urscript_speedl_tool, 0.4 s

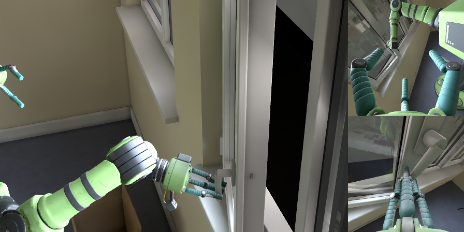R 70 1030 1137, 94 25 -25, -1 -69 -73, 26. L -483 843 1340, 69 22 -69, -70 -5 -71, 102. Camera 2318, -3 57 82, 100 5 0

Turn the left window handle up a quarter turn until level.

speedl(in_tool([0.046, -0.021, -0.017, 0.23, -0.02, 0.60]), a=5) # right
rq_move(255) # right
speedl(in_tool([0.000, 0.000, 0.000, 0.00, 0.00, 0.00]), a=5) # left
rq_move(0) # left
